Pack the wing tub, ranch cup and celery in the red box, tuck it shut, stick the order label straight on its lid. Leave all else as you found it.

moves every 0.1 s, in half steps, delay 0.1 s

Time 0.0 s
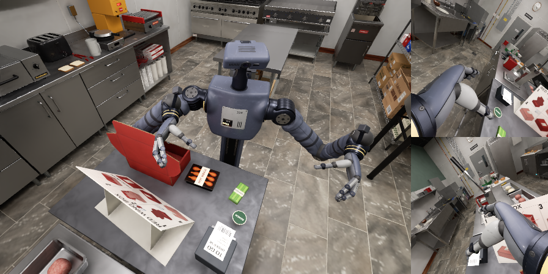C546 R485620348559537428427488433096t515488623i521606624m504606625r487607622l472604602e423665419 L612646339410541482478495597096t515512623i521394624m504394625r487393622l472396602e660695413

hold
R490498503502498504500
R474494505505496510500
R454490510509494518500
R437488513513490525500
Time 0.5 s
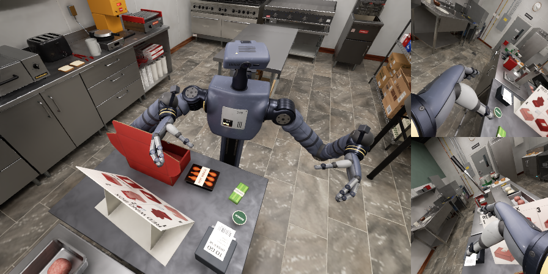C546 R481619349559541431429486431096t515488623i521606624m504606625r487607622l472604602e422664421 L612646339410540482478495597096t515512623i521394624m504394625r487393622l472396602e660695413

R429486514515488527500
R427486516516488529500
R427486516516488529500
R427486516516490529500
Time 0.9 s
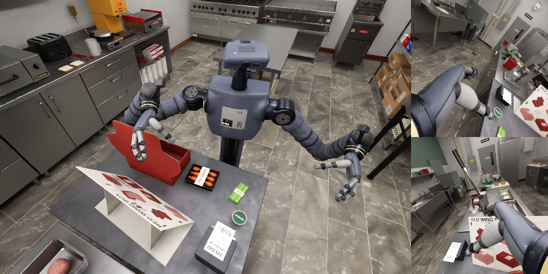C546 R466617353554561441438481424096t515488623i521606624m504606625r487607622l472604602e415657430 L612646339410540482478495597096t515512623i521394624m504394625r487393622l472396602e660695413

R427486514516490529500
R427486514516488529500
R429486514516488529500
R429486514516488531500
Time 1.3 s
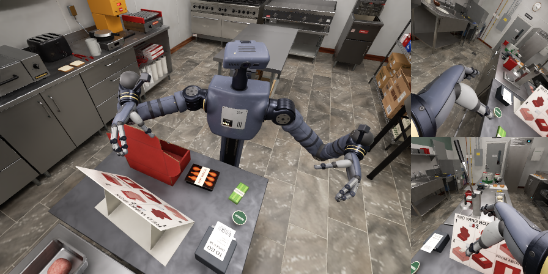C546 R449615356543577454450478416096t515488623i521606624m504606625r487607622l472604602e412651436 L612646339410540482478495597096t515512623i521394624m504394625r487393622l472396602e660695413

R429488514516490531500
R431488514516490529500
R439490513513490525500
R452492511509492520500
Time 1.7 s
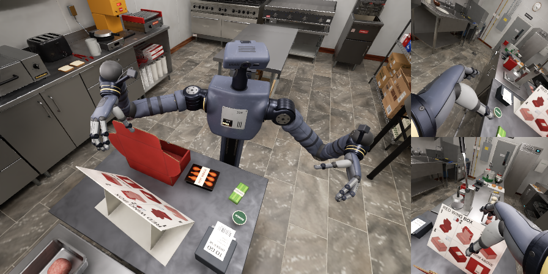C546 R434613360529590466462479410096t515488623i521606624m504606625r487607622l472604602e412644436 L612646339410540482478495597096t515512623i521394624m504394625r487393622l472396602e660695413

R470494506505496514500
hold
hold
hold
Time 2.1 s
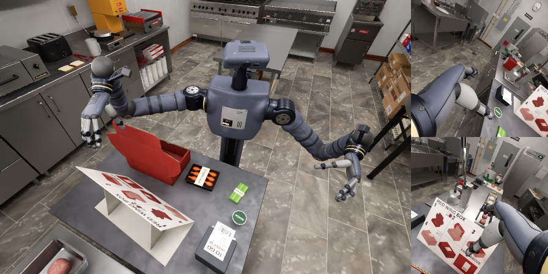C546 R428612361522593470466479408096t515488623i521606624m504606625r487607622l472604602e412642436 L612646339410541482478495597096t515512623i521394624m504394625r487393622l472396602e660695413

hold
L500498500
R500492500e500490500 L500492500e500492500
R500480500e500478500 L500480500e500480500
R500468500e500466502 L500468502e500468500
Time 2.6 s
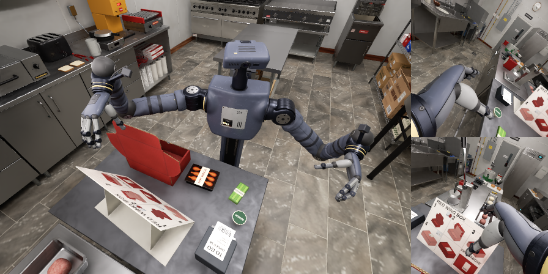C546 R428611361522593470466479408096t515488623i521606624m504606625r487607622l472604602e412641436 L612645339410541482478495597096t515512623i521394624m504394625r487393622l472396602e660694413

R500458502e500458498 L500458502e502458498
R500446502e504450492 L500448500e506450494
R500450500e502452494 L500450500e504452496
R500458500e500458500 L500458500e500458500
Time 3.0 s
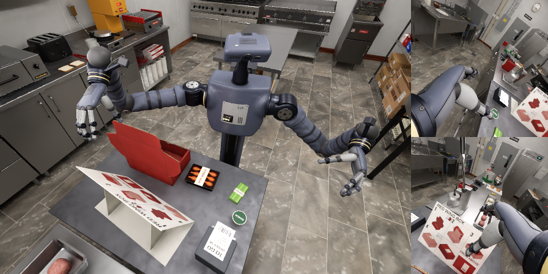C546 R428602361522593470466479408096t515488623i521606624m504606625r487607622l472604602e412632436 L612636339411541481478495597096t515512623i521394624m504394625r487393622l472396602e661685412

R500462500e500460502 L500462500e498462502
R500460502e500458500 L500460500e500460500
R500462500e500460500 L500462500e498462500
R500462500e500460500 L500460500e498460500
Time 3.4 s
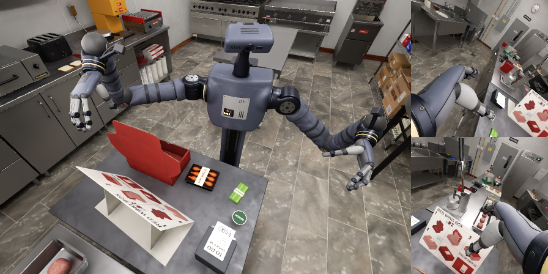C546 R428593361522593470466479408096t515488623i521606624m504606625r487607622l472604602e412623435 L612627339410541482478495597096t515512623i521394624m504394625r487393622l472396602e661676412

R500458500e500456500 L500456500e500458500
R500456500e500456500 L500456500e500458500
R500458502e500456500 L500458502e500458502
R500458500e500456500 L500458502e500458502
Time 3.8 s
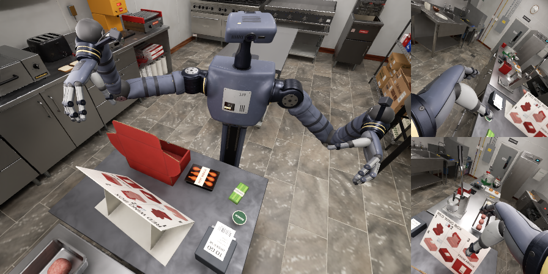C546 R428584361522593470466479408096t515488623i521606624m504606625r487607622l472604602e412614436 L612618339410541482478495597096t515512623i521394624m504394625r487393622l472396602e661667412

R500458500e500456498 L500458500e500458500
R500460500e500458500 L500460500e498460500
R500468500e498464506 L500468500e494466504
R500480500e498474508 L500480500e494478506
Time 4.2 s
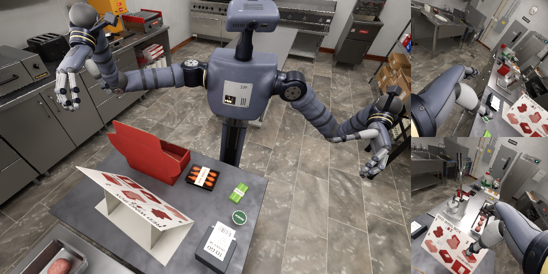C546 R428575361522593470466479408096t515488623i521606624m504606625r487607622l472604602e412605436 L612609339410541482478495597096t515512623i521394624m504394625r487393622l472396602e661658412

hold
hold
R500498500
hold
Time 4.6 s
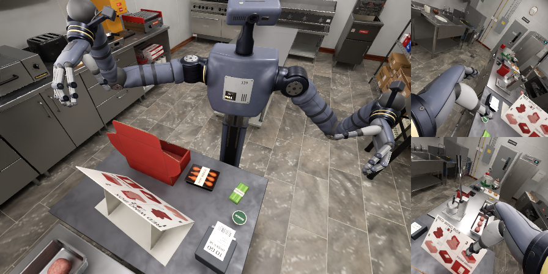C546 R428573361522593470466479408096t515488623i521606624m504606625r487607622l472604602e411602437 L612607339410540482478495597096t515512623i521394624m504394625r487393622l472396602e660656413

hold
B500500502
B500500510
B500500525
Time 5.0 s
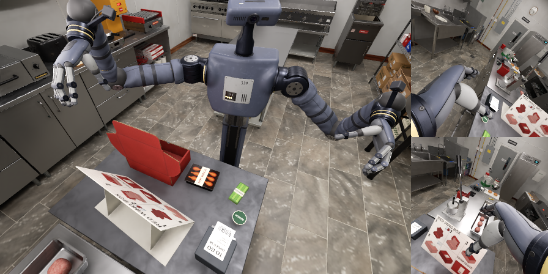C546 R428573361522593470466479408096t515488623i521606624m504606625r487607622l472604602e412602437 L613607339410541481478495597096t515512623i521394624m504394625r487393622l472396602e660656413

R504500498 L502500500 B500500541
R506500496 L506500500 B500500554
B500500564
R504498498 L504500502 B500500570
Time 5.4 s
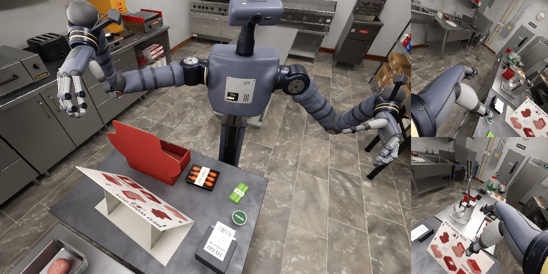C546 R440573348525593473476479405096t515488623i521606624m504606625r487607622l472604602e415602422 L625606346413541472467495594096t515512623i521394624m504394625r487393622l472396602e665656425

B500500572
B500500570
B500500565
B500500556
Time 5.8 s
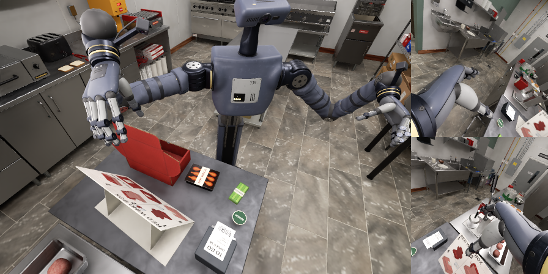C546 R467573328530593479497479402096t515488623i521606624m504606625r487607622l472604602e427602394 L649607365421541454448495585096t515512623i521394624m504394625r487393622l472396602e670656451

R498500502 B500500544
B500500529
L496498498 B500500513
R492500502 L494498496 B495500502
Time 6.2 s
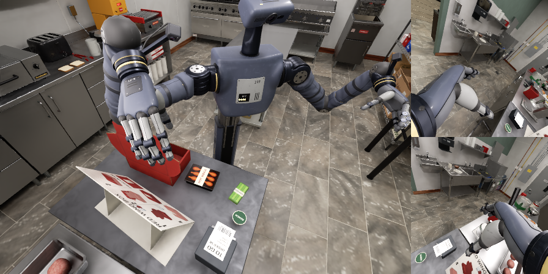C546 R487573318533593483510479403096t515488623i521606624m504606625r487607622l472604602e438602378 L662607380428540444437495577096t515512623i521394624m504394625r487393622l472396602e671656467

B486500499
R496498504500500500500 B474500499
B462500500
B452500499
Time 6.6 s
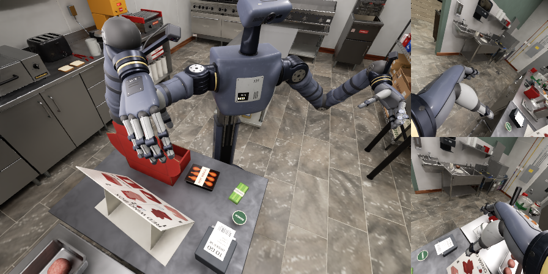C546 R485574321533593484511479403096t515488623i521606624m504606625r487607622l472604602e437602383 L660607384428541444437495577096t515512623i521394624m504394625r487393622l472396602e670655473

B444500499
B438500499
R498500502 B435500500
B434500500
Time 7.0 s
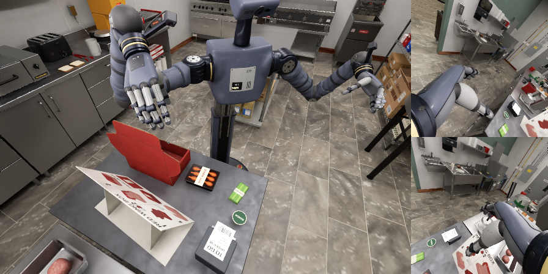C546 R481573346533593483511479403096t515488623i521606624m504606625r487607622l472604602e432602406 L655607408428541444437495577096t515512623i521394624m504394625r487393622l472396602e665655496

B436500500
B440500500
B446500499
B453500499
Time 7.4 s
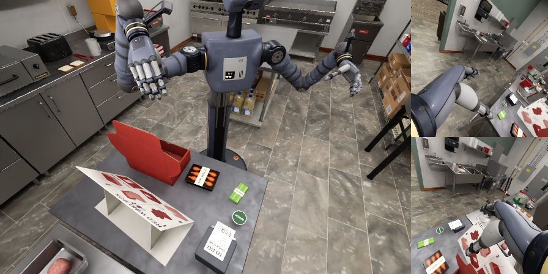C546 R475572374533593483510479403096t515488623i521606624m504606625r487607622l472604602e427602433 L650606436428540443437496577096t515512623i521394624m504394625r487393622l472396602e660655523

B463500500
L502502494 B475500500
B487500500
B497500497
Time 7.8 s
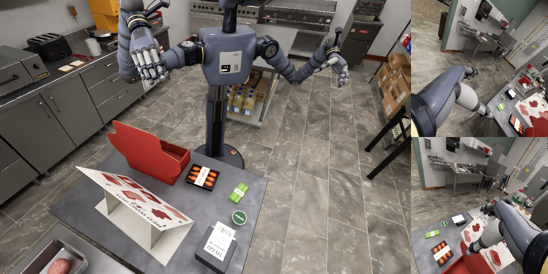C546 R471572391533593483510478403096t515488623i521606624m504606625r487607622l472604602e423602449 L646606452428540443437496577096t515512623i521394624m504394625r487393622l472396602e657655539

B501500488
B501500475
L496500500 B500500463
R492498508 L492496504 B500500453
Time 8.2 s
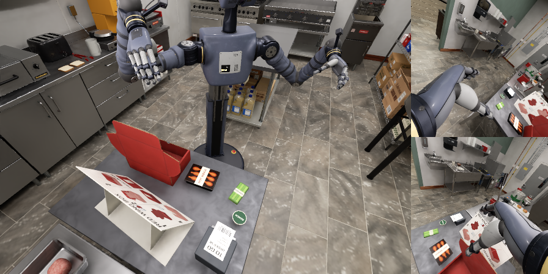C546 R467573392532593482507479402096t515488623i521606624m504606625r487607622l472604602e420602454 L644607447426540446439495579096t515512623i521394624m504394625r487393622l472396602e657656535

R492498506 B500500443
B500500435
B500500429
R500500500 B500500425
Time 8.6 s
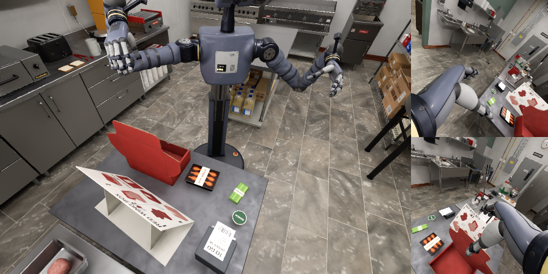C546 R444573406529593477491479403096t515488623i521606624m504606625r487607622l472604602e409602474 L628606432418540459453495588096t515512623i521394624m504394625r487393622l472396602e655655516

B500500422
L498498502 B500500422
B500500424
R500500500 B500500428
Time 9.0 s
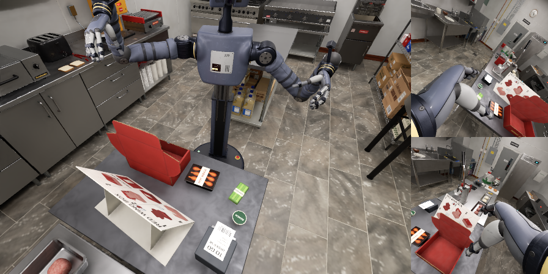C546 R417573430523593471469479407096t515488623i521606624m504606625r487607622l472604602e398602505 L601607413411541479475495597096t515512623i521394624m504394625r487393622l472396602e647655489

B500500433
B500500441
R502500500 L502500502 B500500450
B500500460
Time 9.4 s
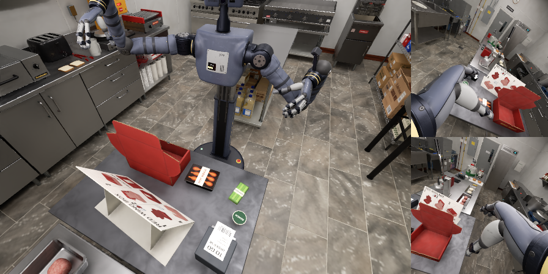C546 R398573456517593467451479415096t515488623i521606624m504606625r487607622l472604602e395602533 L575607402409541497495495600096t515512623i521394624m504394625r487393622l472396602e636655467

R502498498 L504500500 B500500471
R504498496 B500500484
R504500494 L506502500
R504500496 L504502500
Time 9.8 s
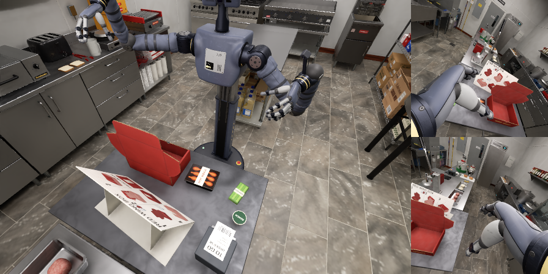C546 R391573469514593466443479420096t515488623i521606624m504606625r487607622l472604602e395602546 L563606399409541506504495600096t515512623i521394624m504394625r487393622l472396602e629655458

hold
hold
hold
L493518486500498494500t500498501i500502501m500502500r500503500l500502501
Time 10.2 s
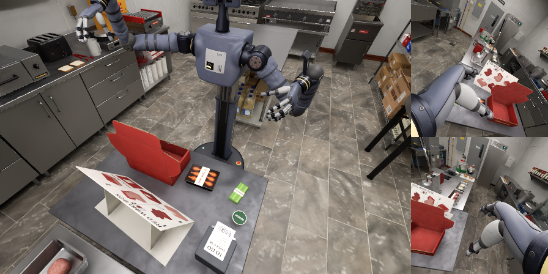C546 R392573469513593466443479420096t515488623i521606624m504606625r487607622l472604602e395602546 L564607399409540506504495600096t515512623i521394624m504394625r487393622l472396602e629656458

L490538468499496490500t500495501m500501500r500504500
L485560449499494484500t500482504i500509503m500505501l500502501
L479574435501492480500t500494501i500504501m500501500
L476580431501492478500t500503499i499500500m500502500
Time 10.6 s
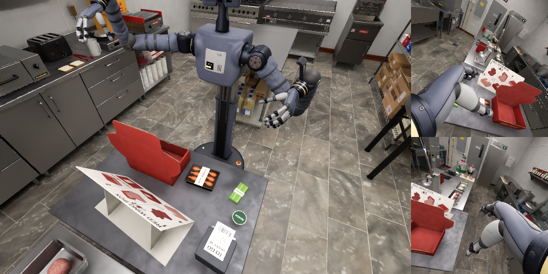C546 R392573469514593466443479420096t515488623i521606624m504606625r487607622l472604602e395602546 L562614393412547503501495600094t515505625i521398625m504396625r488397622l472398603e629655459

L476580429499490476500i500497499
L474580429499490476500t500506499
L474580429499490476500
L476580429499490476500i500499500
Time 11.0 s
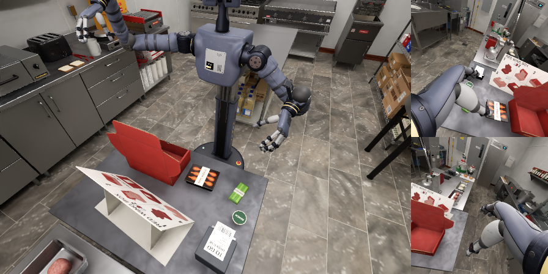C546 R392573469513593466443479420096t515488623i521606624m504606625r487607622l472604602e395602546 L557632377421561498495496600095t515508624i521398625m504397625r488397622l472398603e630652455

L476580427499490478500
L474580427499490478500
L474580429499490476500
L474580429499490476500
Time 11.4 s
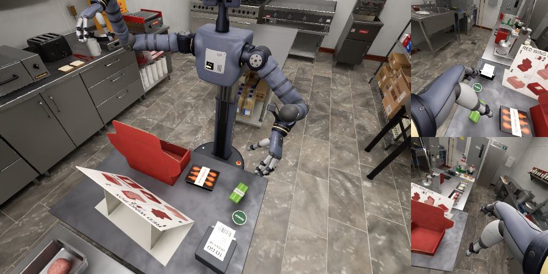C546 R392573469513593466443479420096t515488623i521606624m504606625r487607622l472604602e395602546 L552650362433574494488497599096t515509624i521397625m504398625r487397622l472398603e626650447

L474582429499490478500
L474584431499490478500
L474586433499490476500
L475586437499492476500
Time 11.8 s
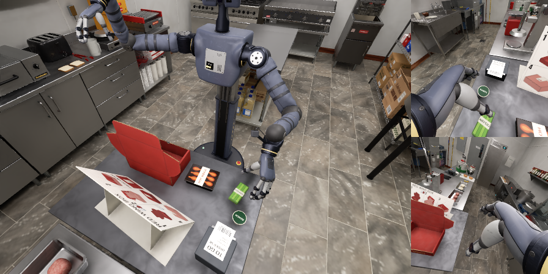C546 R392573469513593466443479420096t515488623i521606624m504606625r487607622l472604602e395602546 L547668347447584490481500598096t515509624i521397625m504398625r487397622l472398603e614653438

L477586441499492478500
L482574455497492482500
L486556471497494486500
L493530486500496492500
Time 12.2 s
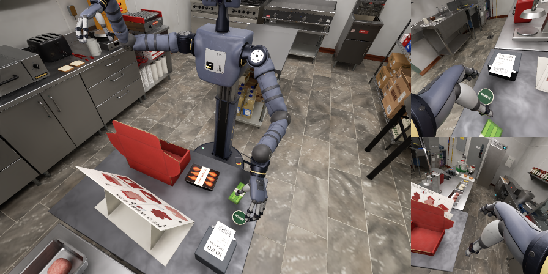C546 R391573468513593466443479420096t515488623i521606624m504606625r487607622l472604602e395602546 L543687334461591487476504597096t515509624i521397625m504398625r487397622l472398603e599655432

hold
L502500500
hold
L500502498t500496500i500502500m500504500r500504500
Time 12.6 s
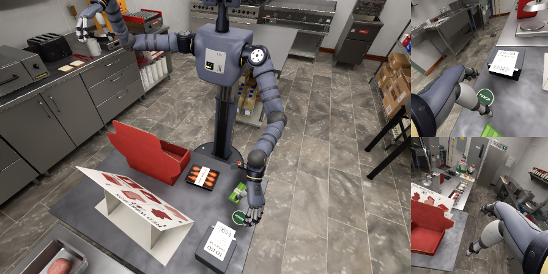C546 R392573469514593466443479420096t515488623i521606624m504606625r487607622l472604602e395602546 L542691332465593486475505597096t515509624i521397625m504398625r487397622l472398603e596656432

L500516498t500495500i500503500r500505500l500501501
L498532500t500495500i500504500m500505500r500505500
L500548500t500495500i500504500m500505500r500505500
L500554500498500500500t500495500i500505500m500505500r500505500l500503501
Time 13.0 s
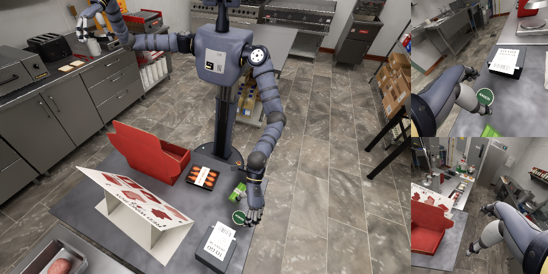C546 R392573469514593466443479420096t515488623i521606624m504606625r487607622l472604602e395602546 L542694332465593486475505597087t515504624i521401626m504402625r488402622l472399604e595657432

L500550500t500495500i500504500m500505500r500505500l500503502
L500538500t500495500i500504500m500505500r500505500l500502501
L498530500t500495500i500504500m500505500r500505500
L500524500t500495500i500504500m500505500r500505500
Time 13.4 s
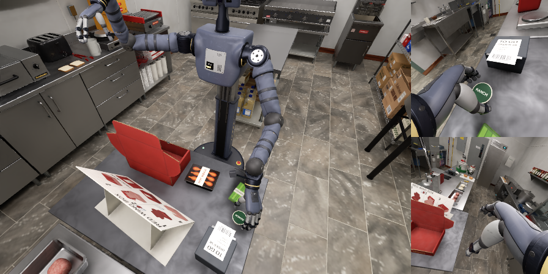C546 R392573469514593466443479420096t515488623i521606624m504606625r487607622l472604602e395602546 L542704332465593486475505597075t515498624i521407626m504408625r488408621l472402605e593659434

L500512500t500495500i500504500m500505500r500505500l500501501
Lt500496500i500504500m500505500r500505500
Lt500496500i500504500m500505500r500505500l500503501
Lt500496500i500504500m500505500r500505500l500505502
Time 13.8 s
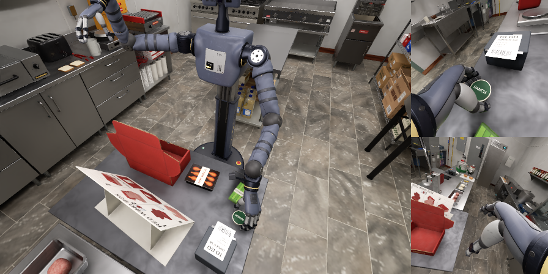C546 R392573469514593466443479420096t515488623i521606624m504606625r487607622l472604602e395602546 L542708332465593486475506597064t515492624i521412626m504414625r488414621l472403606e592660434

Lt500496500i500504500m500505500r500505500l500505502
Lt500496500i500504500m500505500r500505500l500506501
L502500500t500496500i500504500m500505500r500505500l500505500
Lt500501500i500505500m500501500r500505500l500503500
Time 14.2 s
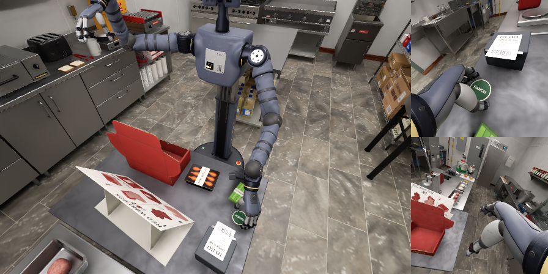C546 R392573469514593466443479420096t515488623i521606624m504606625r487607622l472604602e395602546 L542707332465593486475506597054t515488624i521417626m504420626r488421621l473411609e592660434

Li500505500r500505500l499499499
Lt500498500i500501500m500502500r500502500l499500498
Lt500489499i500502499m500503499l499506498
Lt501482498i500505499m500505499
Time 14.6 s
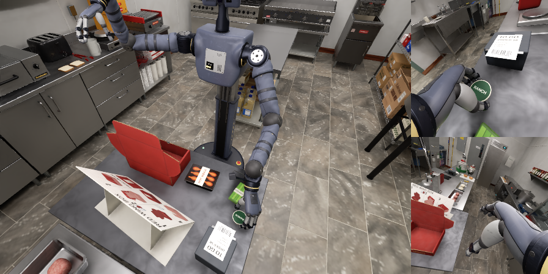C546 R392573469514593466443479420096t515488623i521606624m504606625r487607622l472604602e395602546 L542708332465593486475506597054t515489624i521420626m504421626r488426622l473417611e592660434

Lt501481497i500508499
L500496500i500510499m500508498r500501500l500502500
L500480502i500511499m500509498r500502500l500502500
L498460506
